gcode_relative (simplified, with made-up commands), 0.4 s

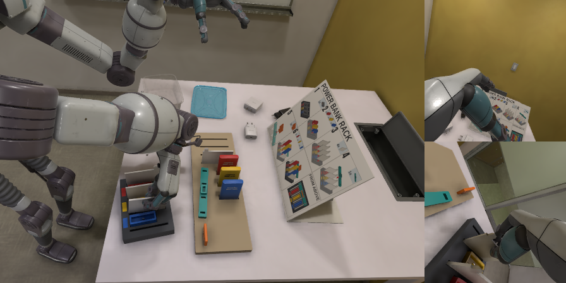R 641 -121 117, -51 -26 -82, 43 -90 2, 0, tips 21 47 153, 33 65 155, 8 67 154. L 752 288 493, 64 -55 -53, -73 -64 -22, 119, tips 21 14 152, 30 -130 154, 6 -130 154. Base. Camera 845 -520 876, -7 67 -74, 97 20 10

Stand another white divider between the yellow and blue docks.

T1 G91 G1 X-1.7 Y3.0 Z0.3 A-2.0 B-0.9 C0.4 S0.0
